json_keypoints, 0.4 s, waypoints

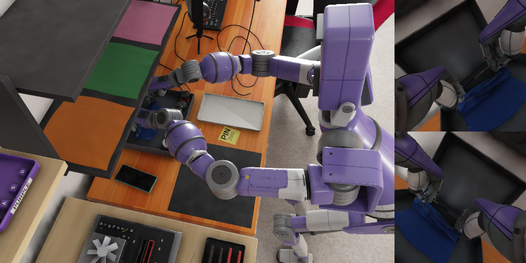R 753 -150 66, 30 7 -95, 94 12 31, 0, tips 16 53 119, 23 55 126, 3 54 125, -13 49 122. L 769 -24 61, 29 -9 -95, -93 22 -30, 0, tips 15 -48 121, 23 -57 125, 3 -54 124, -13 -51 122. Base. Camera 363 683 1128, 14 -56 -82, -97 -23 -1
{"right": {"points": [717.4, -158.6, 180.1, 744.0, -151.5, 62.9, 762.9, -149.1, 69.0], "thumb": [15.7, 52.6, 119.2], "index": [22.6, 55.0, 125.5], "middle": [2.8, 53.7, 125.0], "ring": [-12.6, 49.2, 122.0]}, "left": {"points": [734.5, -12.9, 175.5, 760.0, -22.0, 58.2, 778.6, -26.4, 64.3], "thumb": [15.5, -48.0, 121.5], "index": [22.8, -56.9, 125.4], "middle": [3.2, -54.3, 124.0], "ring": [-12.7, -50.6, 121.6]}, "base": [0.0, 0.0, 0.000]}

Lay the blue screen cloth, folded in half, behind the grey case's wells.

{"right": {"points": [709.7, -153.0, 167.2, 727.5, -147.5, 48.2, 746.8, -145.5, 52.8], "thumb": [19.5, 74.6, 105.3], "index": [19.7, 33.2, 115.1], "middle": [4.5, 43.2, 119.3], "ring": [-12.6, 49.1, 122.0]}, "left": {"points": [732.7, -9.3, 164.5, 749.5, -17.6, 45.6, 768.2, -22.9, 50.3], "thumb": [19.9, -74.9, 105.0], "index": [19.8, -36.2, 115.6], "middle": [4.7, -45.1, 119.6], "ring": [-12.7, -50.6, 121.7]}, "base": [0.0, 0.1, 0.000]}
